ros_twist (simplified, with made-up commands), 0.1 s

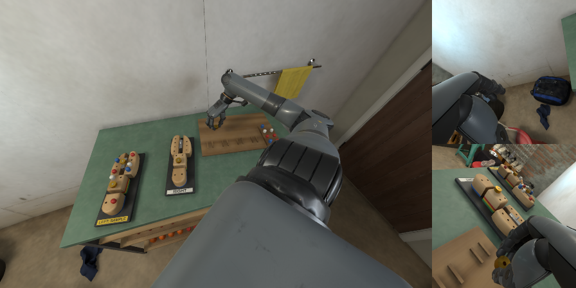R 433 -499 114, 0 0 -100, 43 90 0, 17, tips 17 31 123, 25 63 125, 6 65 125, -13 42 57. L 414 443 357, 0 0 -100, -100 0 0, 96, tips 17 13 122, 29 -106 123, 6 -107 125, -18 -107 121. Base. Head -52 50. Camera 97 -61 628, 39 -51 -77, -79 -61 0

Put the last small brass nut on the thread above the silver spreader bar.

right_twist: {linear: {x: 0.138, y: 0.226, z: 0.008}, angular: {x: 0.03, y: 0.03, z: 1.64}}
right_gripper: {position: 0.002}
right_thumb: {thumb_x: 0.000, thumb_y: 0.000, thumb_z: 0.000}
right_index: {index_x: 0.000, index_y: 0.000, index_z: 0.000}
right_middle: {middle_x: 0.000, middle_y: 0.000, middle_z: 0.000}
right_ring: {ring_x: 0.000, ring_y: 0.000, ring_z: 0.000}
left_twist: {linear: {x: 0.000, y: 0.000, z: 0.000}, angular: {x: 0.00, y: 0.00, z: 0.00}}
left_gripper: {position: 0.096}
left_thumb: {thumb_x: 0.000, thumb_y: 0.000, thumb_z: 0.000}
left_index: {index_x: 0.000, index_y: 0.000, index_z: 0.000}
left_middle: {middle_x: 0.000, middle_y: 0.000, middle_z: 0.000}
left_ring: {ring_x: 0.000, ring_y: 0.000, ring_z: 0.000}
cmd_vel: {linear: {x: 0.000, y: 0.000}, angular: {z: 0.00}}
head: {pan: 0.00, tilt: 0.00}
